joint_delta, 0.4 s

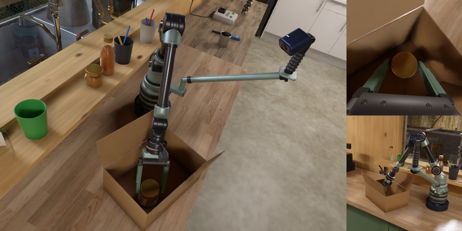R joints -25 25 126 -3 173, 416 193 977, 48 22 -85, 51 -86 6, 73. Camera 857 298 1762, -71 -16 -69, -39 90 20

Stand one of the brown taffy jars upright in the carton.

R500503503492499507
